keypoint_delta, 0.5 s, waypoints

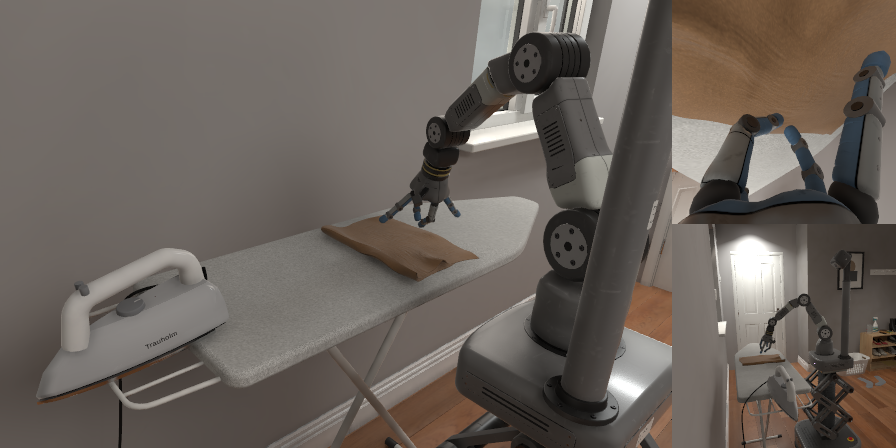R 205 419 1126, -11 94 32, -29 -34 90, 6, tips 0 -10 123, 92 0 112, 0 10 123, -92 0 112. Camera 1361, 1 36 93, 100 -4 0

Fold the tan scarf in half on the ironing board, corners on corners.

R471507591486494520480485523t500500500i504500496m500500500r497500497
